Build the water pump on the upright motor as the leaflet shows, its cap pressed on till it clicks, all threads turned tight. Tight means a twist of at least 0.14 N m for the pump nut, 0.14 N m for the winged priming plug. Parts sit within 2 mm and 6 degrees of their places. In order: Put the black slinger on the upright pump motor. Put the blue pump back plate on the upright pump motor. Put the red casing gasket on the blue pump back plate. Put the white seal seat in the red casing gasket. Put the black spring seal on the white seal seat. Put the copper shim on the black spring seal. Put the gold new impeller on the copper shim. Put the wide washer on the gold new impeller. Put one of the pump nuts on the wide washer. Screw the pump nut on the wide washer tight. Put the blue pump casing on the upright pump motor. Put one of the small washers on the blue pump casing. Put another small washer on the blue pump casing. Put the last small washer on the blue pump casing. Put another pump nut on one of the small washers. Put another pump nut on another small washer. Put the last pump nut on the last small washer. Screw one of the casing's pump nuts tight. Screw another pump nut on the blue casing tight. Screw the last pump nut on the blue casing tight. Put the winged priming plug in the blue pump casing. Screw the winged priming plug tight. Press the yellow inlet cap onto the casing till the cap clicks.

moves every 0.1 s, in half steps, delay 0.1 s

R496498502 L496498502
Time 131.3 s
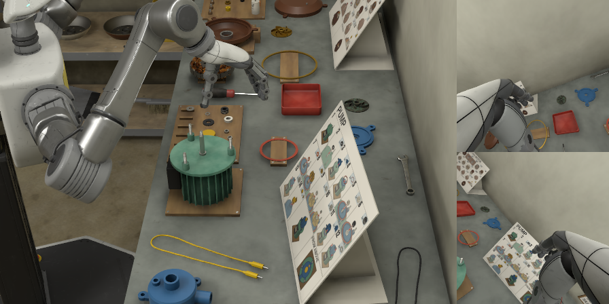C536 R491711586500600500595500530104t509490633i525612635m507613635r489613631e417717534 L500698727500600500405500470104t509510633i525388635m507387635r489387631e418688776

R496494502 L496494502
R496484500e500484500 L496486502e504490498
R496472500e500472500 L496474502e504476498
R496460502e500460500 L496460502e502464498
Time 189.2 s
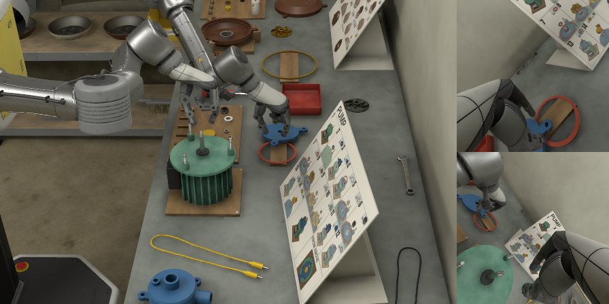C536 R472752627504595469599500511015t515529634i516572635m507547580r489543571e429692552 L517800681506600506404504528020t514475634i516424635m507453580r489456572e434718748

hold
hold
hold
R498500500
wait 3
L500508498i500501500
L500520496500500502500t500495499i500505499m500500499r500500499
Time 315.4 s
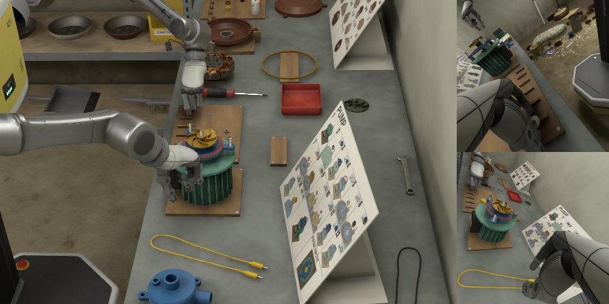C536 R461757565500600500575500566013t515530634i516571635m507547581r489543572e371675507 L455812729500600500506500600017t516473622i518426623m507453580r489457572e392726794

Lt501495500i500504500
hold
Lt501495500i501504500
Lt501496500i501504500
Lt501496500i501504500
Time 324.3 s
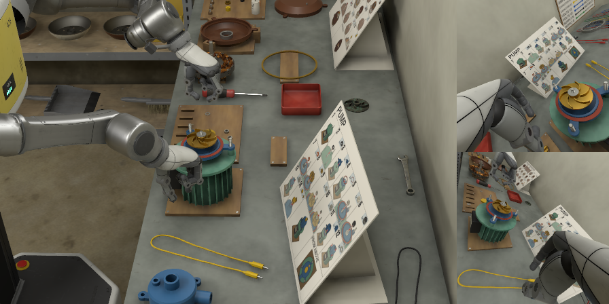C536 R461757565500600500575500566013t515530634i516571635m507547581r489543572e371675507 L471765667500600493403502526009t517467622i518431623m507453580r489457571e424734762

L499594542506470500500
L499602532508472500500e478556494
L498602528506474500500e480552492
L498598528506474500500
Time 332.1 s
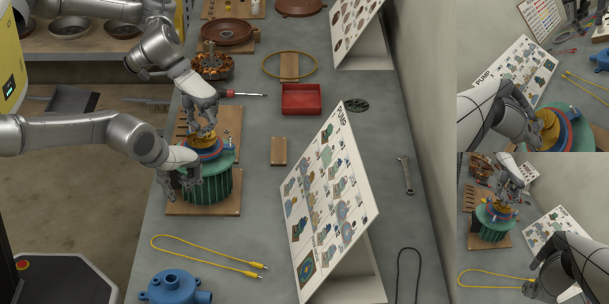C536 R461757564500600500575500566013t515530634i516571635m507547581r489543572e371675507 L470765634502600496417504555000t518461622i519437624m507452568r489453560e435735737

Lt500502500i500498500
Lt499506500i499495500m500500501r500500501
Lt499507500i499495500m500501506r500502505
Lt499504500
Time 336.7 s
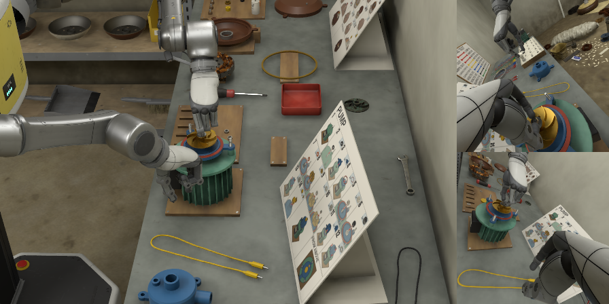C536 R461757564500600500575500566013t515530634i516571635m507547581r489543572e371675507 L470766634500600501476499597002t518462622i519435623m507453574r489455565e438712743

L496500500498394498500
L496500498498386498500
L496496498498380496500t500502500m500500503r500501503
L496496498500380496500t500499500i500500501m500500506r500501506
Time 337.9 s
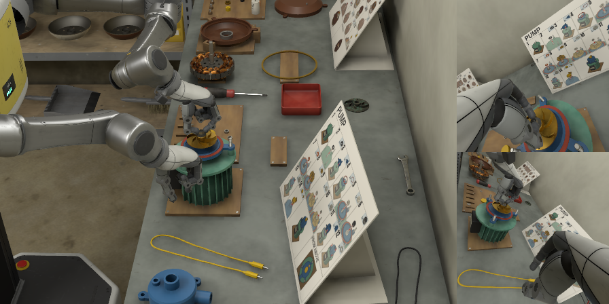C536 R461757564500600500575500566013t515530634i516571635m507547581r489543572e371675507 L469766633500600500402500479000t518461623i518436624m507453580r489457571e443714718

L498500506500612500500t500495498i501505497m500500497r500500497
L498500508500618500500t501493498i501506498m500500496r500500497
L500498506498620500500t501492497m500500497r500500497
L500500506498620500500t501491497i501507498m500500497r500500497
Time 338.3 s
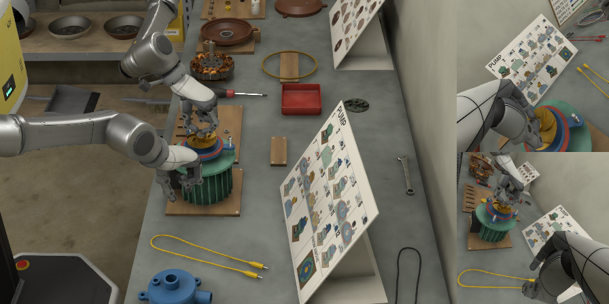C536 R461757565500600500575500566013t515530634i516571635m507547581r489543572e371675507 L469766633500600502413499549000t518461622i519437623m507453576r489456568e440709737

L500500504496608500500t501490497i501507497m500500497r500500497
L502500504496596500500t501490497i501508497m500500497r500500497
L504500504498590502500t501489496m500500497r500499497
L504500504498586500500
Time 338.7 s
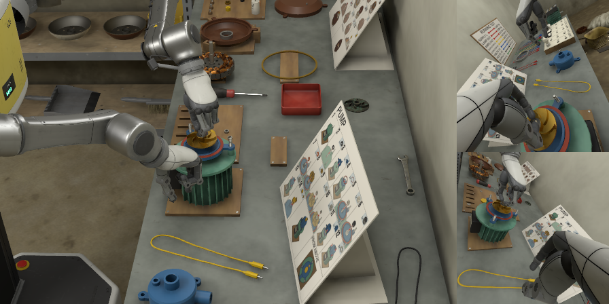C536 R461757565500600500575500566013t515530634i516571635m507547581r489543572e371675507 L469766634500600501471499596000t518460623i519437623m507453572r489456564e439699741

L504500502498584500500t501489496m500500497r500499498e510546470
L502500502498568500500
L502500502498538502500t501489495m500499498r500499498
Lt501489495m500499498
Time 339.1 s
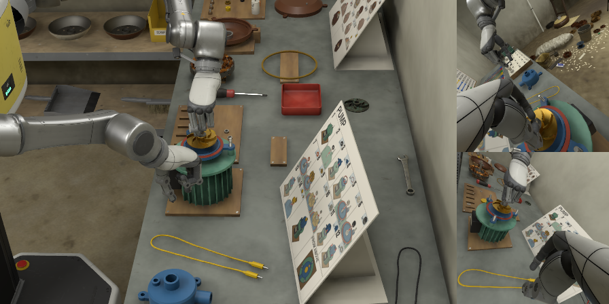C536 R462757565500600500575500566013t515530634i516571635m507547581r489543572e371675507 L469766634501600500524500597000t518461623i519437623m507452569r489455562e441705736

hold
hold
L500500502500498500500t501494497i501504498r500499500
L500500502500490500500t500499500i500501500m500500501r500500501
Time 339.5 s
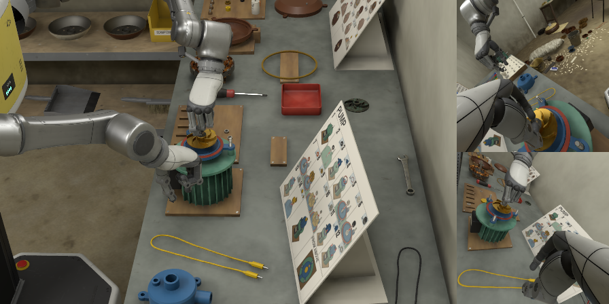C536 R461757565500600500575500566013t515530634i516571635m507547581r489543572e371675507 L469766634500600500526500597000t518461623i519438623m507451568r489454561e441706736

L502502502502460500500t500501500i500499500r500501500
Re504500502 L502502502502428498500r500501500e491486532
Re504500502 L496502504500412498500t500502500i500498500e489512534
L494500504498408500500
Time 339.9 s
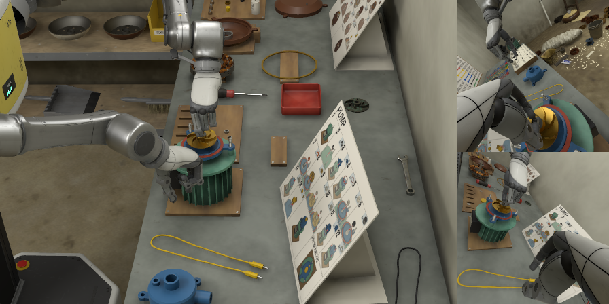C536 R461757564500600500575500566013t515530634i516571635m507547581r489543572e371675507 L470766634500600502490499600002t518462623i519436623m507451568r489455561e439704741

L494500502496404500500t499504500i499496500
L496500500498396498500i499496500
L496500498500386498500i499496500
L496498498500380496500t500502499i500499500m500501502r500500502
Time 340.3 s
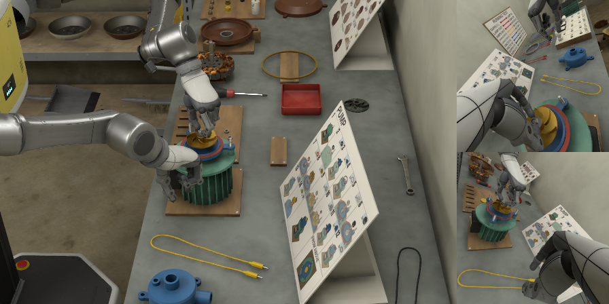C536 R462757565500600500575500566013t515530634i516571635m507547581r489543572e371675507 L469766634499600500427499568008t517466623i518432623m507451568r489455561e439714739

L496496498500380496500t500498499i500500501m499501512r500502510
L498498498500380498500i500504501e516524390
L498498498502386498500t500496499i500501499m500500507e516484390
L496498500504426498500t500499500i500501500m500500502e513458422
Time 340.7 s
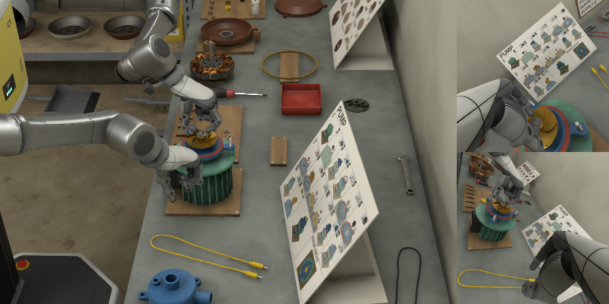C536 R462757564500600500575500566013t515530634i516571635m507547581r489543572e371675507 L469767633499600498402499479005t517464622i518433624m507453579r489457570e443718719

Lt500497500i500503500e507456464
Lt500496501
L498496504500506500500i501505500
L500498502500544500500i501505500e501472534
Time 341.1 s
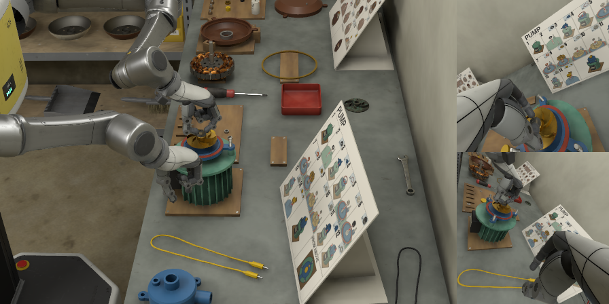C536 R461757565500600500575500566013t515530634i516571635m507547581r489543572e371675507 L469766634500600500405500469001t518461623i518435624m507453580r489457571e444712715

L500498502500588500500t500497498i500503498e493480580
L498498504500612500500t501493497i501506497m500500497r500499498
L498498508498618500500t501489495i501508495r500500497
L498500508498620500500t501489496m500500496r500500497e479476590
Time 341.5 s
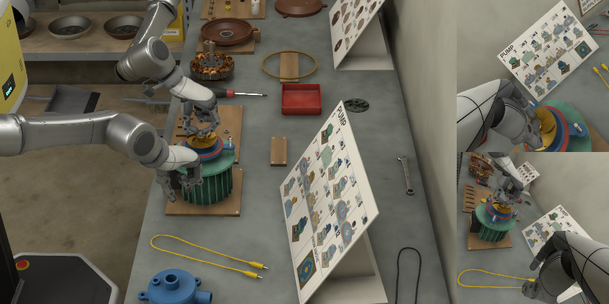C536 R461757564500600500575500566013t515530634i516571635m507547581r489543572e371674507 L469766633500600501404499529000t518461622i519436623m507453578r489456570e441708733

L500500506498618500500t501489496i501509496m500500497r500500497
L502500504498606500500t501490496m500500497r500500497
L502498504496592500500t501490496m500500497r500500497
L502498504498584500500t501490496m500500497r500499497
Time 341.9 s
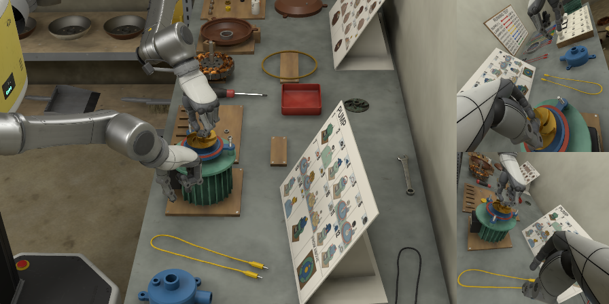C536 R461757565500600500575500566013t515530634i516571635m507547581r489543572e371674507 L469766634500600501462499593000t518461622i519436623m507453574r489457565e439698741

L504498504498580500500e506476476
L504498502498580500500t501490496m500500497r500499497e512544472
L500498500498574502500t501493498i501506497m500500498r500500498e514576472
L498500500498546502500t500498500i500502499m500500501r500500501
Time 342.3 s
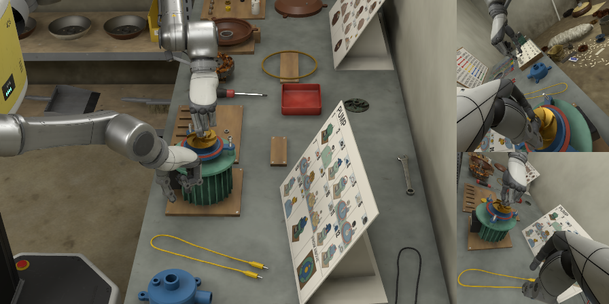C536 R461757564500600500575500566013t515530634i516571635m507547581r489543572e371675507 L470766634501600500512500599000t518460621i519436623m507453571r489455562e440701737

L498500500500508502500t500501501i500499500
L498502502502462500500t500502500e496472512
L496502502502430500500t500502500i500498500
L494500502500416500500t500502500i500498500e491500532
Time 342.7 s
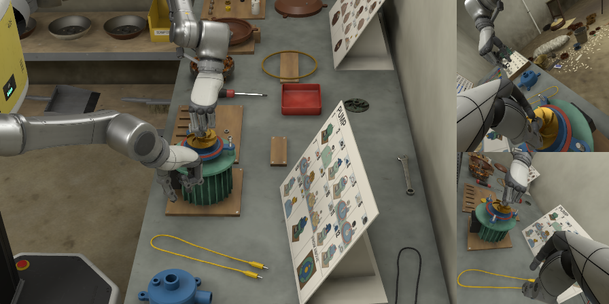C536 R461757564500600500575500566013t515530634i516571635m507547581r489543572e371675507 L470766634500600501499499600001t518462622i519435623m507453572r489455564e440697739

Re506502502 L492500502498412500500t499503500i499497500e491578532
L496500502496406498500e492604516
L498500502498396498500t500503500i500499500m500500502r500501502
L496498500498386498500m500500505r500501505
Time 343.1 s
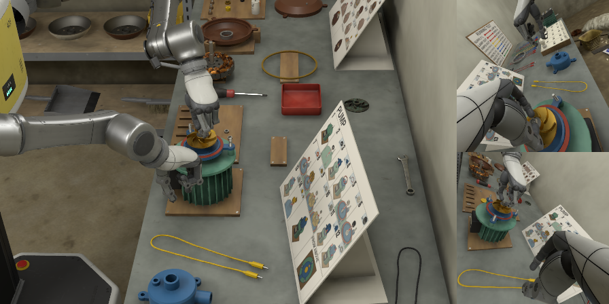C536 R462757565500600500575500566013t515530634i516572635m507547581r489543572e371675507 L470766634499600501444499583005t517464622i518432623m507453572r489455564e439712742

L496498496500380496500m500500506r500501505
L496498496500380496500m500500506r500500505e520520404
L498498498502380498500e520504390
L498498500502384498500t500497500i500503499m500500501r500500501e518474388
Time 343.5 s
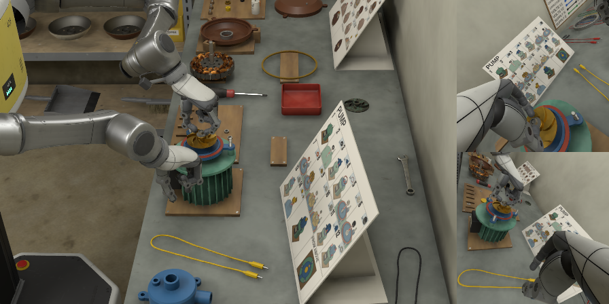C536 R461757564500600500575500566013t515530634i516571635m507547581r489543572e371675507 L469767634499600499400499502007t517466622i518432623m507453580r489456571e442718725

L496496502502418498500t500499500i500502500m500499501r500500501e513460418
L498494502t500499500i500502500m500499500
L498496504i500499501
L498498504502498500500t500499500i500501500
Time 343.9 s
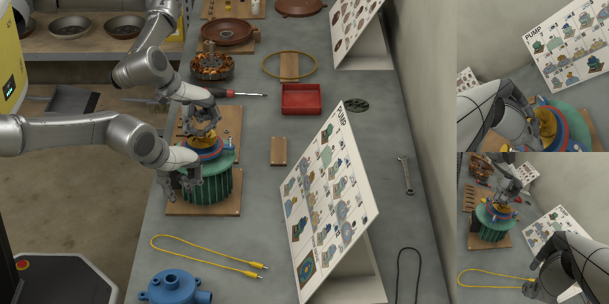C536 R461757564500600500575500566013t515530634i516571635m507547581r489543572e371675507 L469766634500600499406500466005t517464622i519434623m507453580r489456571e444713715

Lt500495499i500505498m500500498r500500498
Lt500492498i501508497m500500496r500500497
Lt500502501i500498501m500500501r500500501
L498498502500508500500t499505501r500500502e502482504
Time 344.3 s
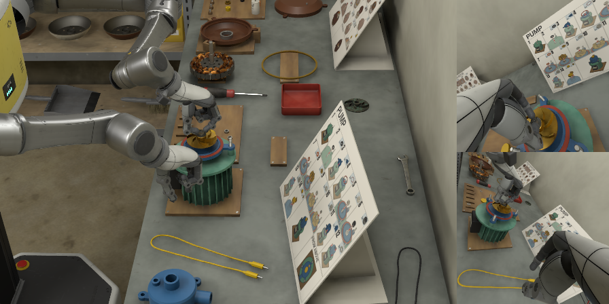C536 R462757564500600500575500566013t515530634i516571635m507547581r489543572e371675507 L469766634500600500406500465000t518461621i519437623m507453577r489456569e444713714

L498498502500518500500i499495501m500500502e502464514
L498496502500524500500i499498500m500500501
L498496504500524500500t500499500i500501500
L496500502498516500500t501495500i501505500
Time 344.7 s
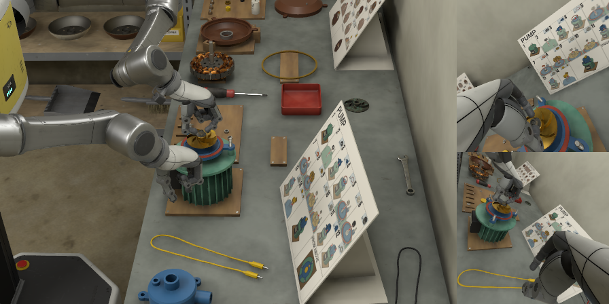C536 R461757564500600500575500566013t515530634i516571635m507547581r489543572e371675507 L469766633500600501402500480007t517466622i518432624m507453580r489456572e444708718

L498498502498508500500
Lt501495500i501505500
Lt500499499i500502498r500500499
Lt500496498i500505497m500500498r500500498
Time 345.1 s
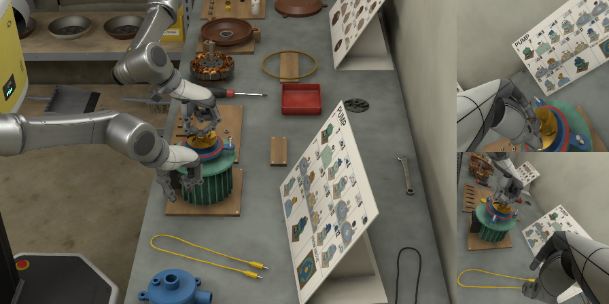C536 R462757564500600500575500566013t515530634i516571635m507547581r489543572e371675507 L469766633500600500401500483000t518461622i519437623m507453580r489456571e444708719

Lt500492496i501508495m500500496r500500497
Lt500495498i501505498r500500497
Lt500497499i501503499m500500497r500500497
Lt500497499m500500497r500500497
L496500502500502500500t500496499i500504499m500500497r500500497
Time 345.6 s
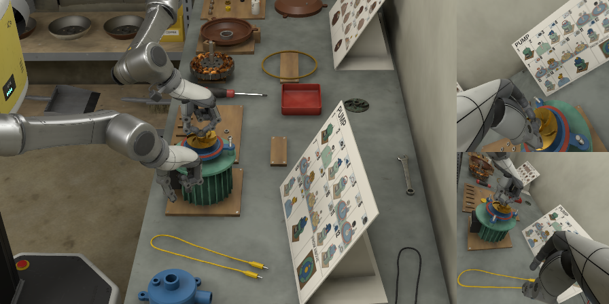C536 R461757564500600500575500566013t515530634i516571635m507547581r489543572e371675507 L469766633500600500401500483000t518461622i519437623m507453575r489456567e444708719

L498500502500538500500t500497499i500503499m500500497r500499498e497490534
L498500502500584500500t500497499m500500499
L498500506500612500500t500497499e486480594
L498500508500620500500t500496499
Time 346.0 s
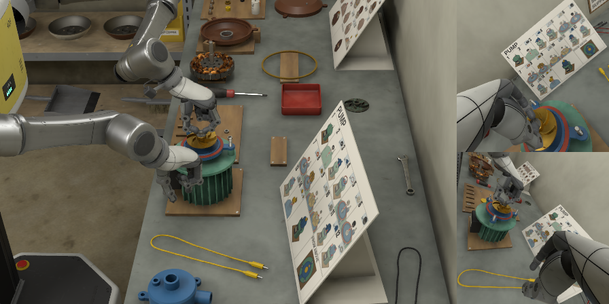C536 R461757564500600500575500566013t515530634i516571635m507547581r489543572e371675507 L469766633500600501405500532000t518461622i519437623m507453573r489455565e442705731

Re506502502 L498500506498620500500t500495499i501504499e481468574
L498502506498618502500e485438544
L500500506498604502500t500494498i501505499m500500499r500499499
L504498504496586500500t500494498i501506498m500499498r500499498
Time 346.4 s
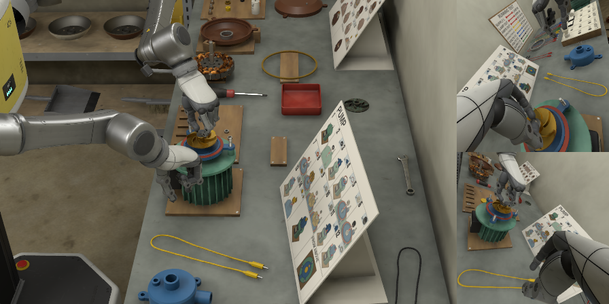C536 R461757565500600500575500566013t515530634i516571635m507547581r489543572e371675507 L469767634500600502453498588000t518460622i519437623m507453573r489455565e439693740

L504498504496574500500t500493497i500507497
L504500502498576500500t501492497i501507497m500499498r500500498e512538478
L504500502500584500500t501491496m500500498r500499498e516606478
L502500504500586502500t501492497i501505498
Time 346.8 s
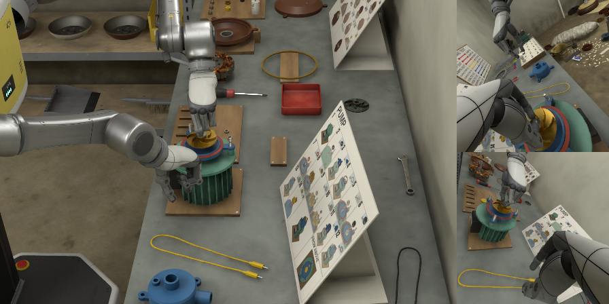C536 R461757564500600500575500566013t515530634i516571635m507547581r489543572e371675507 L469766634501600501508499600001t518462622i519438623m507452570r489454562e441698736

L500500502500556502500t500497499i500501500m500500501r500500501
L500500500500514502500t500501500i499500500
L500500502500466500500
L498502504500430500500t500501500i500498500e491452534
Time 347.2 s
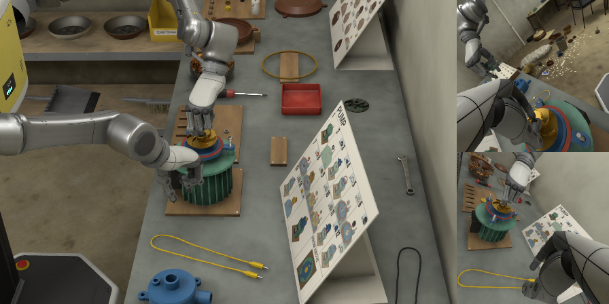C536 R462757564500600500575500566013t515530634i516571635m507547581r489543572e371675507 L470766633500600500536500593001t518462622i519438623m507452571r489454563e441703734

L498500506500416500500t500502500i500498500
L494500504500416500500t499503500i499496500e489478534
Re508502502 L492500500498418500500e493558532
L494500502496412498500e494608522
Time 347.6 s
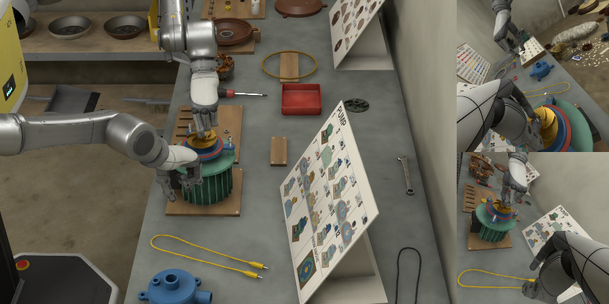C536 R461757564500600500575500566013t515530634i516571635m507547581r489543572e371675507 L469766634499600502471498596006t517465622i518434623m507452571r489454563e439699741

L498500504498400498500t500501500m500501504r500501504
L498498502498388498500i500500501m500501506r500501505
L496496498498382496500t500501500m499500506r500501506
L496498496500380496500t500498500i500501501m499500506r500501505e519532410
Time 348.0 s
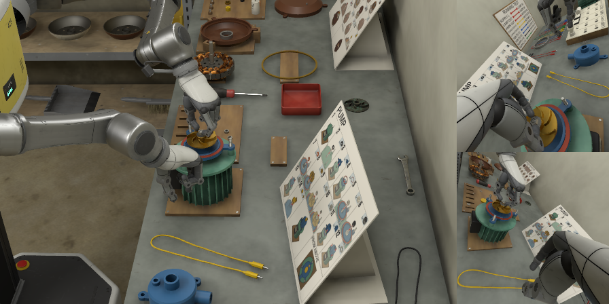C536 R462757565500600500575500566013t515530634i516571635m507547581r489543572e371675507 L469766634499600500418499557007t517466622i518433623m507453576r489455567e440715736

L498498498502380498500i500501500m500500503
L498498500502400498500t500500501m500500502r500501502e514504400
L498498502502446498500t500498500i500504500m500500501
Lt501495500i501505500
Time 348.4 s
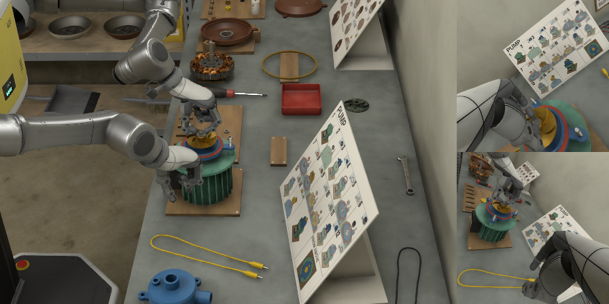C536 R462757564500600500575500566013t515530634i516571635m507547581r489543572e371675507 L469767633500600499401500485005t517465622i518433624m507453580r489456571e443717720

Li501505500
L498498502502518500500t500499500i500502499
L498498502502562500500t500496498i500505497m500500498r500500498e497480550
L498498502500600500500t500493497i501508495m500500496r500500497
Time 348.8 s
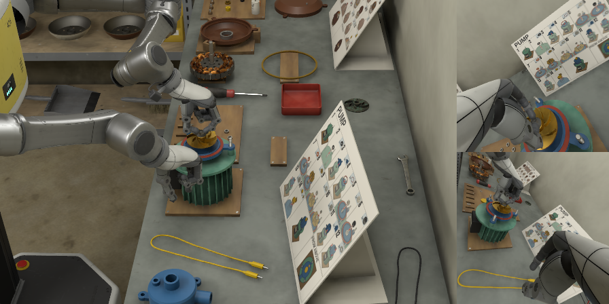C536 R461757565500600500575500566013t515530634i516571635m507547581r489543572e371675507 L469767633500600500400500493001t518462622i519436624m507453580r489457571e442715724

L496498506498616500500t501492497i502509496r500500497
L498498506498620500500t501490497m500500497r500500497e481470584
L498500506498618500500t500491497m500500497r500500497
L500500506498610500500t501491497m500500497r500500497e493434534
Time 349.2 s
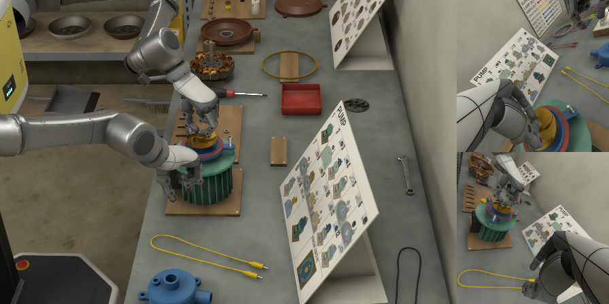C536 R461757565500600500575500566013t515530634i516571635m507547581r489543572e371675507 L469766633500600502428499570000t518461622i520438623m507453576r489457567e439708740

L500500506498598502500t501491496m500500497r500500497
L502500504498590502500t501491497m500500497r500499497
L504500504498586500500e508504474
L504498502498588500500t501491496m500500497r500499497e511560464
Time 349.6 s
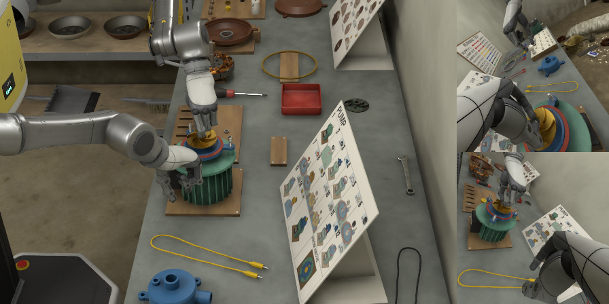C536 R461757564500600500575500566013t515530634i516571635m507547581r489543572e371675507 L469767634501600501491499600000t518461622i520438623m507453572r489456564e440699739

L502498502498590502500t501492497i501506498
L502498502498560502500t500497499i500502499m500500499r500501500
L500500500500518502500t500501500i499500500m500500502r500501502
L500500502502468500500i500499500r500500502
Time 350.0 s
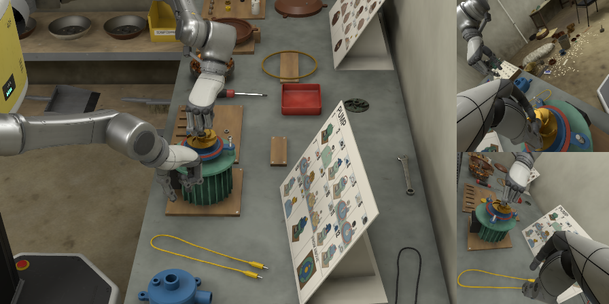C536 R462757565500600500575500566013t515530634i516572635m507547581r489543572e371675507 L470766634501600499539500592000t518461622i520438623m507453570r489456562e441707733

L498502504502430500500t500502500e491460538
L496500506498426500500i500498500
L494498504496458500500t500503500i500497500
L496500502498486500500i499496500
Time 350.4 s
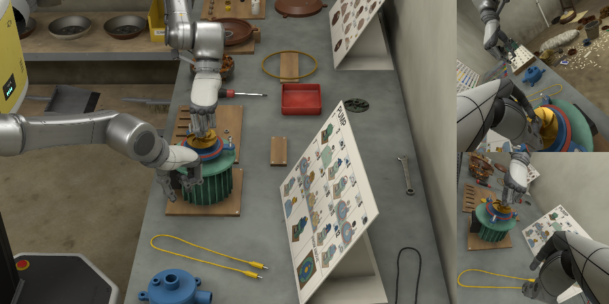C536 R461757565500600500575500566013t515530634i516571635m507547581r489543572e371675507 L469766634500600500499500600003t517463622i520435623m507453572r489456563e440700740

Lt500503500m500500501r500500501
Li499499501m500500505r500501504
L496498502500486500500m500500506r500501506e500494500
L496498504500456500500m500500506r500501505e496516514
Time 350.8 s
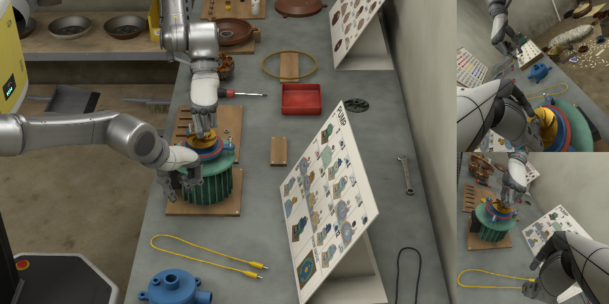C536 R462757564500600500575500566013t515530634i516571635m507547581r489543572e371675507 L470767634500600500494500600007t517466622i519433624m507453576r489457567e440700740

Re506502502 L496498502500430500500m500500502r500500504e492566520
L496500502500410500500m500500502e494590508
L498498502498394498500m500500502
L496498500498384496500
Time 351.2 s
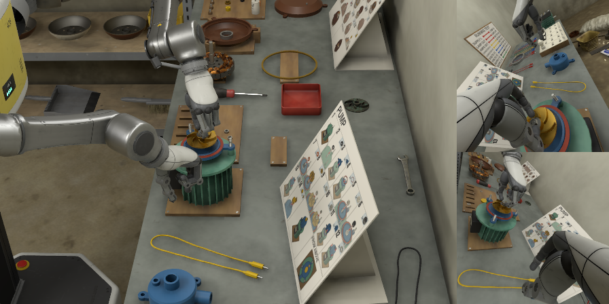C536 R462757565500600500575500566013t515530634i516571635m507547581r489543572e371675507 L469767634499600500437499578007t517466622i518433624m507453579r489457571e438713742

L496498498500380498500
L496498498502380498500t500499500i500501500e518532404
L498500500502380498500t500496499i500504499m500500499r500500499e518518388
L498498500502408498500t500499500i500501500m499500500r500500501e513502410
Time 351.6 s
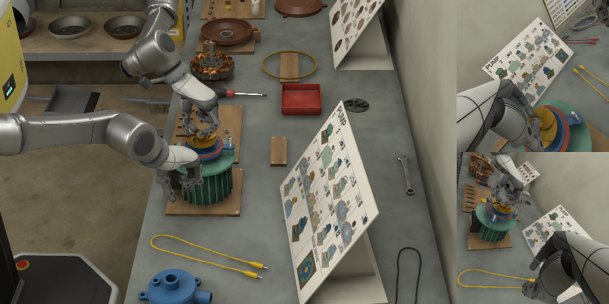C536 R461757564500600500575500566013t515530634i516571635m507547581r489543572e371675507 L469767634499600498400499502005t517465622i518434624m507453580r489457571e442721725

L498496500504456498500t500496500i500504500r500500501
L496498504t501496500i500499500m500500501r500500501
hold
L498498504502526500500t500499499i500503499r500500499
